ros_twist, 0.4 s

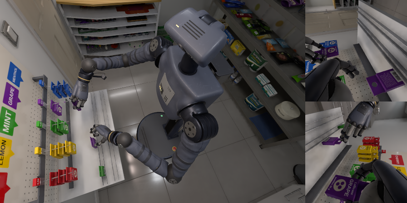R 577 -145 235, 71 0 -71, -1 100 -1, 47, tips 15 14 125, 24 76 125, 6 76 125, -10 40 58, -21 40 52. L 527 56 142, 82 7 -57, -8 100 1, 62, tips 15 -8 124, 24 -85 126, 6 -85 126, -9 -40 66, -21 -39 59. Base. Camera 346 311 948, -23 -42 -88, -94 31 9

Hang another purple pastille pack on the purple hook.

right_twist: {linear: {x: 0.001, y: 0.005, z: 0.005}, angular: {x: 0.02, y: 0.00, z: 0.00}}
right_gripper: {position: 0.033}
right_thumb: {thumb_x: 0.000, thumb_y: 0.000, thumb_z: 0.000}
right_index: {index_x: 0.000, index_y: 0.000, index_z: 0.000}
right_middle: {middle_x: 0.000, middle_y: 0.000, middle_z: 0.000}
right_ring: {ring_x: 0.001, ring_y: 0.003, ring_z: -0.003}
right_little: {little_x: -0.002, little_y: 0.004, little_z: -0.004}
left_twist: {linear: {x: -0.018, y: -0.011, z: -0.044}, angular: {x: -0.03, y: -0.10, z: -0.02}}
left_gripper: {position: 0.063}
left_thumb: {thumb_x: 0.000, thumb_y: 0.000, thumb_z: 0.000}
left_index: {index_x: 0.000, index_y: 0.000, index_z: 0.000}
left_middle: {middle_x: 0.000, middle_y: 0.000, middle_z: 0.000}
left_ring: {ring_x: 0.000, ring_y: 0.000, ring_z: 0.000}
left_little: {little_x: 0.000, little_y: 0.000, little_z: 0.000}
cmd_vel: {linear: {x: 0.000, y: 0.000}, angular: {z: 0.000}}
